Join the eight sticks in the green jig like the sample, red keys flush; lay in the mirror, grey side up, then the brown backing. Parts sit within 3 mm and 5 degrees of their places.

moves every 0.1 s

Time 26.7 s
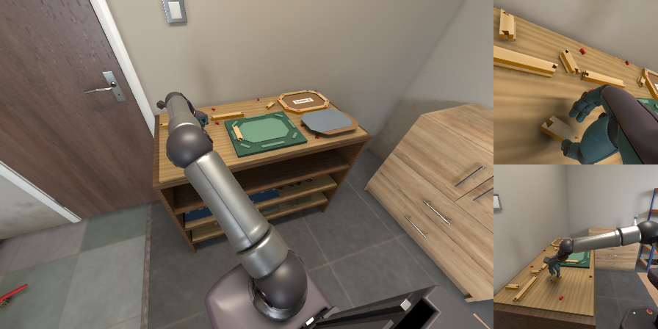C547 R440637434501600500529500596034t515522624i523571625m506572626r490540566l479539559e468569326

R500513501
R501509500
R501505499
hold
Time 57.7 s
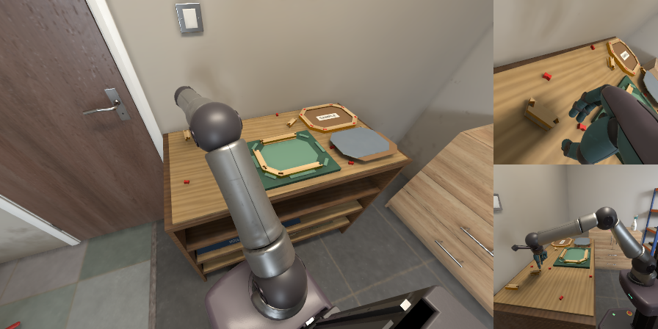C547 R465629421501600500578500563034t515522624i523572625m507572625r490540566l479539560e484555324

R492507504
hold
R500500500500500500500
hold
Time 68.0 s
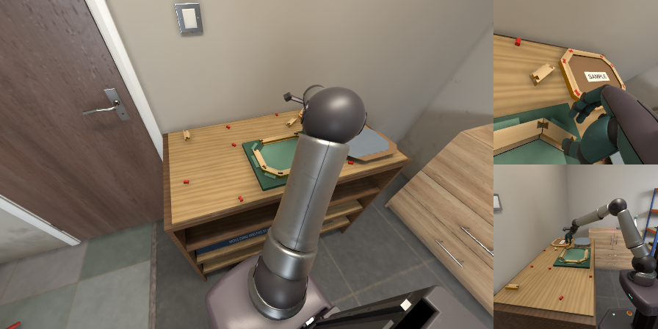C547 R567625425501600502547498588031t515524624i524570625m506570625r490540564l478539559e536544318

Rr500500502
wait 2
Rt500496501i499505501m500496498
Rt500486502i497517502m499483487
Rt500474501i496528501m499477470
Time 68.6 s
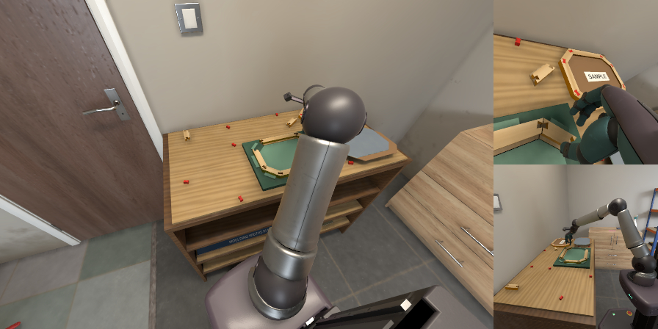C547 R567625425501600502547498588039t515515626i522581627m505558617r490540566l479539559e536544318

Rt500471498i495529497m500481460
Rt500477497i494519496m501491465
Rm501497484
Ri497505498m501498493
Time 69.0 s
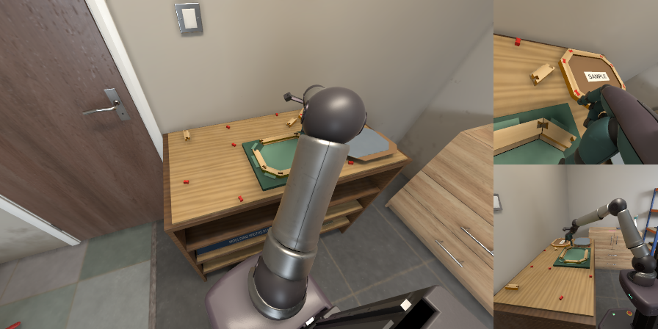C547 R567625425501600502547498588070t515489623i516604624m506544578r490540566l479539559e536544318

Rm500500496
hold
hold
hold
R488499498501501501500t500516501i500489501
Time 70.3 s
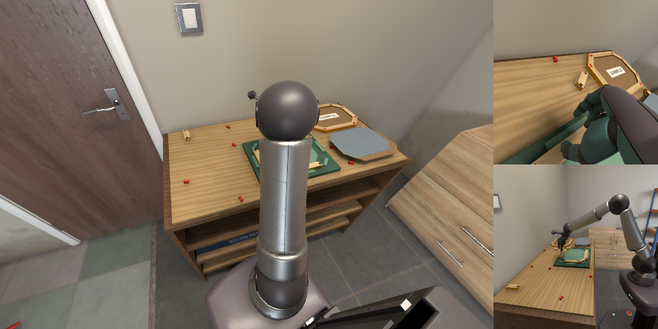C547 R527626425490599512563496578026t515519624i515577626m506544574r490540566l479539559e515540315

R427501497504511506500t500502500i500495500m500499500r500500501l501500500
R426501497504511506500e468503498
R426500498505511506500t500505499i500494499m500500501r500501500
R427501498506510506500t500499500i500499500r500501500
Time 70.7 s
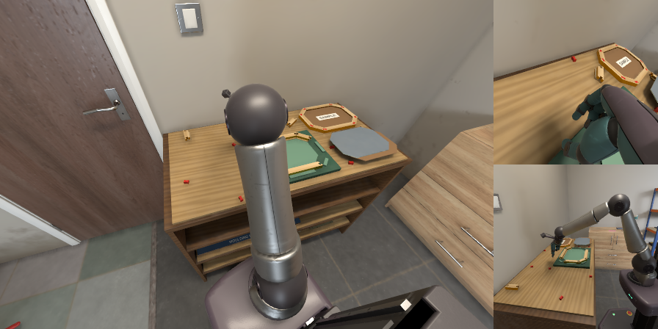C547 R501626424485597519573497568017t515524624i516569625m506543574r490540566l479539559e503541313

R427501497506510506500t500499500
R427501497506510506500
R426501497506511505500
R426501498506511505500r500499500
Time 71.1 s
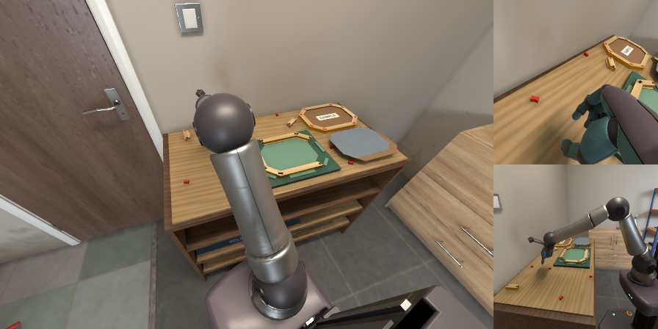C547 R474627424482594528581498558020t515522624i516571626m506543574r490541566l479539559e490544313

R426501497506510505500
R427501497506510505500
R427501497506510504500e462527507
R427502497506510504500e461533509
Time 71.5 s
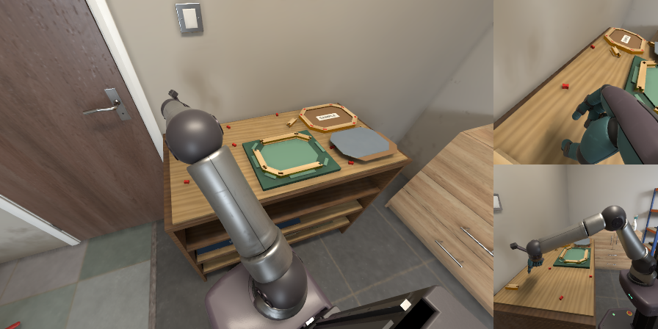C547 R448627424482591537588498547020t515522624i516571626m506543574r490540566l479539559e477552315

R428502498506510504500e462537510
R435502497506509504500
R446502498505508504500
R464505498504505503500
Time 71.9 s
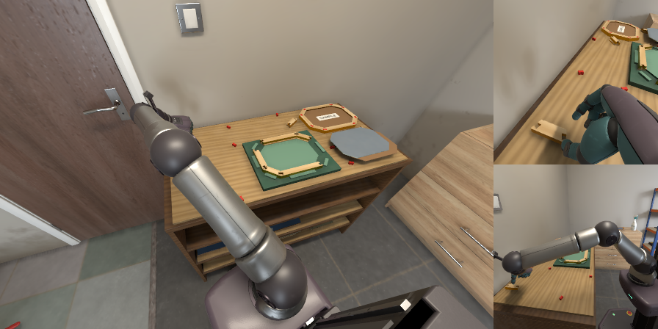C547 R426628423482587545593499537020t515522624i516571626m506543574r490540566l479539559e464565318

R479508499502503502500
R491507499
hold
hold
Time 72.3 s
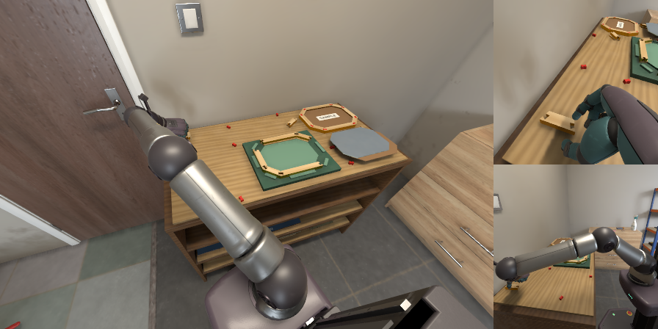C547 R422631423482587547593500536020t515522624i516571626m506543574r490540566l479539559e461570319

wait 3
R503499500
R503499501
R503499501
hold
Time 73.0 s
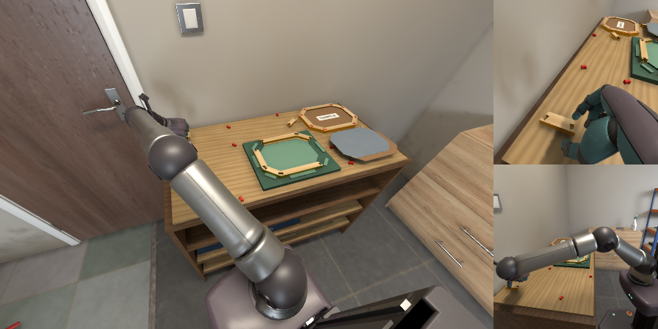C547 R422630423482587547593500536020t515522624i516571626m506543574r490540566l479539559e461570319

hold
R503502503
R504504508
R506507514
R507509518
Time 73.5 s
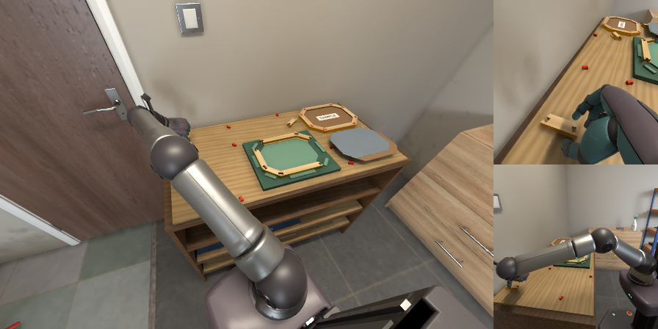C547 R423632426482587547593500536020t515522624i516571626m506543574r490540566l479539559e461572321

R507513520
R507515520501501500500
R505518514
R504517507
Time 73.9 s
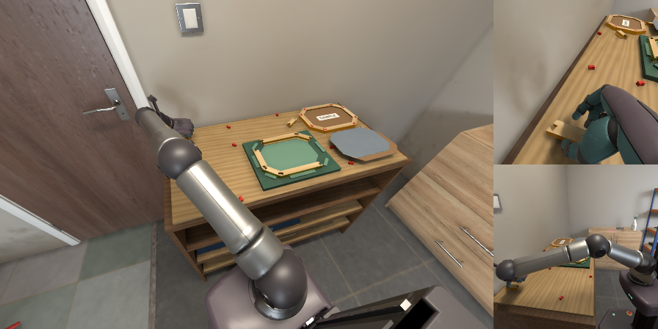C547 R425637432483587547594500535020t515522624i516571626m506543574r490540566l479539559e461578326

R503514502
R502510500
hold
hold
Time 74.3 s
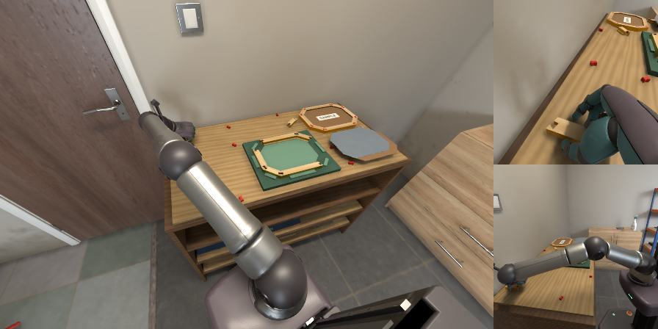C547 R425642433483586547594499535020t515522624i516571626m506543574r490540566l479539559e460580327

hold
Rt500504501i500495500
hold
Rt500504500i500494500
Rt500506500i500494500
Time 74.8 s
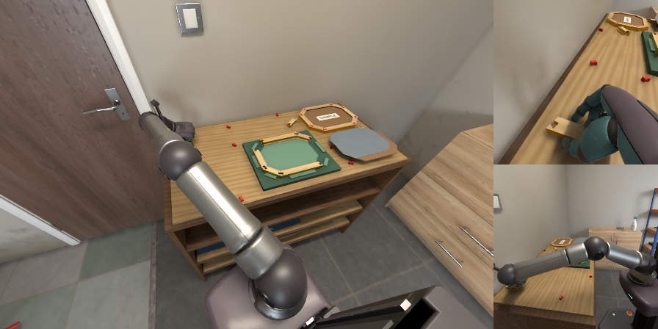C547 R425642433483586547594500535014t515526625i516566626m506543574r490540566l479539559e460580327

Rt500506500i500494500
Ri500494500
Rt500507498i501492498m500500499r500500499
Rt501515495i502484494m500500497r500500497l500500498
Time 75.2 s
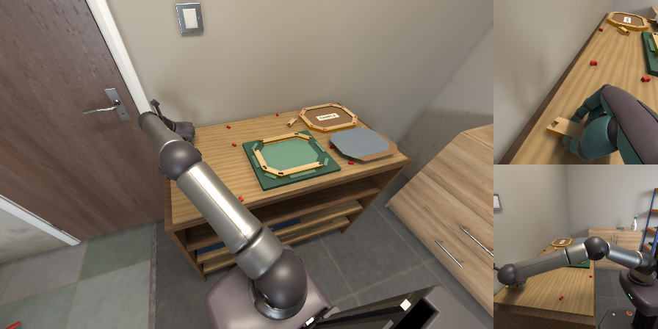C547 R425642433483586547594500535010t515528625i515563626m506544574r490540566l479539559e460580327

R501498499t502522492i504478491l500500497
R501488499m500500497r500500497
R503476499t502522493i504477491m500500497r500500497l501500497
R509463498500502501500i502476491m500500497r500500497
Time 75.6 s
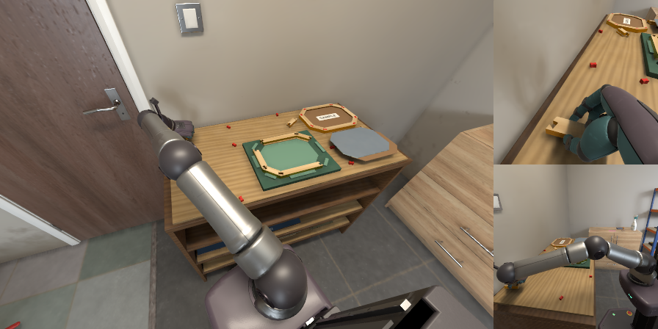C547 R425638433483586547594500535008t516530624i519563626m506544570r490540562l479539556e461579326

R520459494499505500500m500500497r500500497l501501498
R538469488499510500500m500500497r500500497l500500498
R555484483500515500500
R567495480500518500500m500500497r500501498l500500498
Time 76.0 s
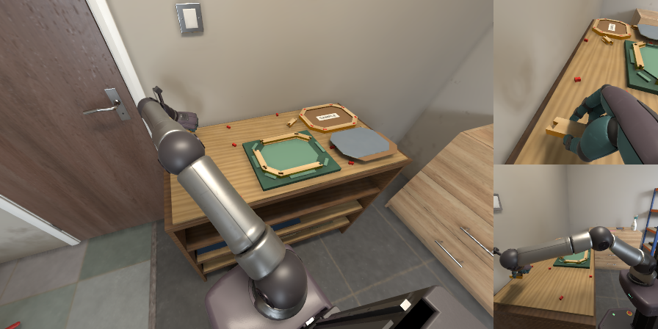C547 R436628430487587548597500525008t515530624i518563626m506544567r491540559l479539553e465569323

R570498478500519500500
R571499478500519500500e519473489
R571500478500520500500t503521493m500501498r499501499l500501499
R571500479499520500500
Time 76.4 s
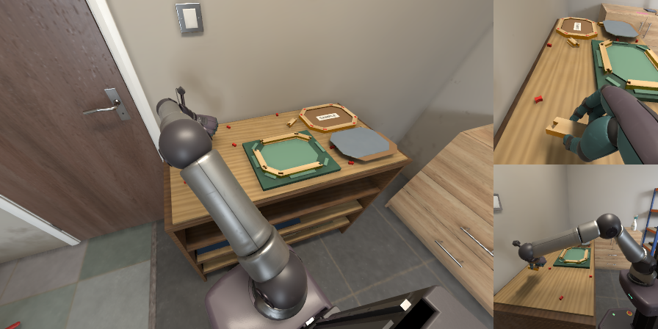C547 R461627423499586551600500502008t515530624i518563626m506544564r490541558l479540552e471558317

R571500479499520499500
R571500478499519499500r500501499l500501499
R571500478500519500500
R570500478500519500500
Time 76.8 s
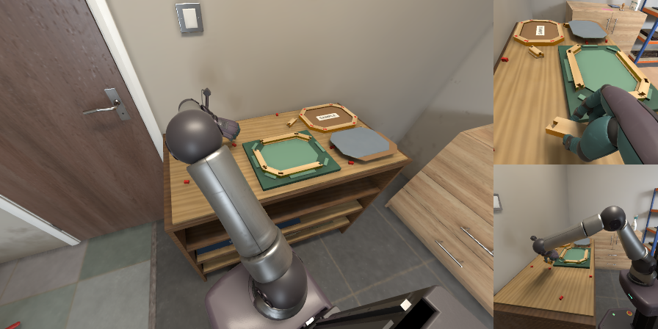C547 R487627415511587549598500479009t516530624i518563626m506545563r490542556l478541551e477552315

R568499480500519500500t503521493r500502499l500501500
R562500482499518500500
R551502485499515500500
R534508489
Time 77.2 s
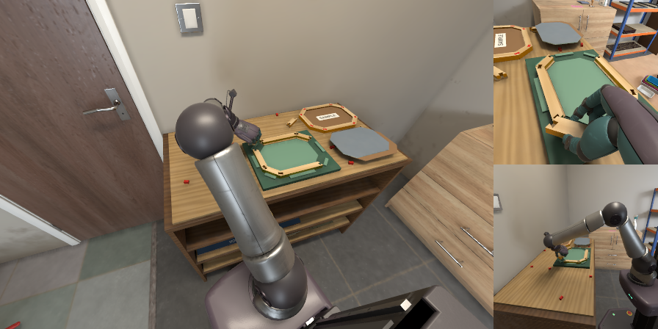C547 R509628409521587545591500458009t517530624i517563626m506545563r490543556l478542551e482549315

R518513494500505500500e504502506
R507511497
R502506499
hold
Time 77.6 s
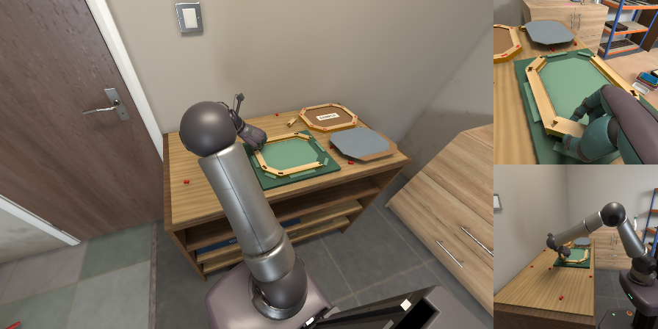C547 R513631407523587544589500454009t517530624i517563626m506545563r490543556l478542551e483549316

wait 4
R500499499
hold
hold
hold
R495500501498502498500
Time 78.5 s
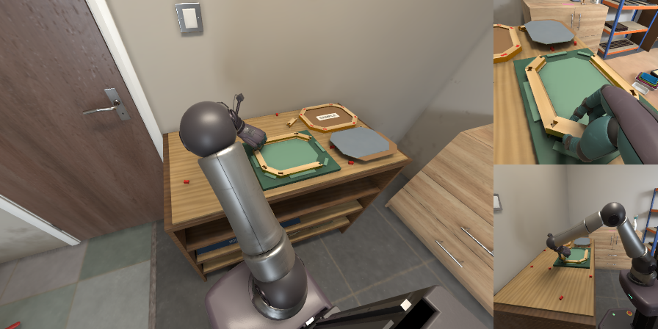C547 R513631407523587544589500454009t517530624i517563626m506545563r490543556l478542551e483549316

R491501502496504496500
R491505502497504497500
R496509501
R503508498
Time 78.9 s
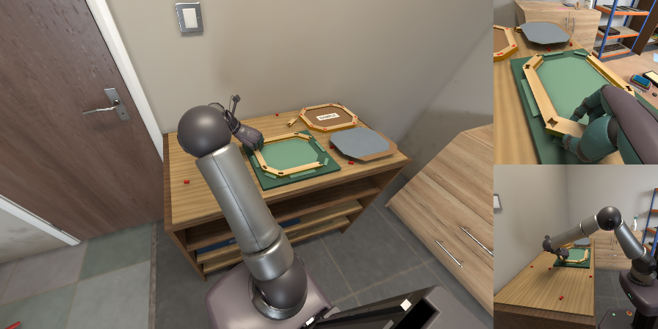C547 R511633408528587540587495451009t517530624i517563626m506545563r490543556l478542551e480553319

R506507497500500500500
R506505497
R504504498
R502504499
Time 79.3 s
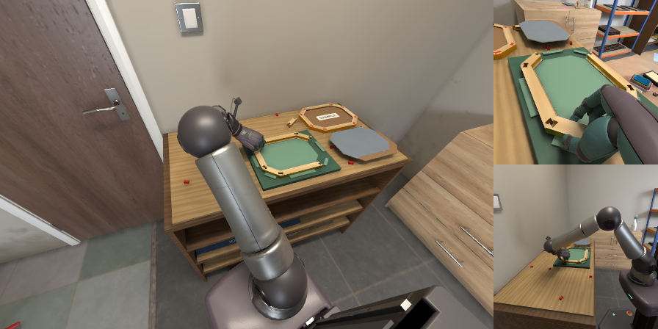C547 R512635407528587540587495451009t517530624i517563626m506545563r490543556l478542551e480553319

R500504500
R500504500
R500505500
hold
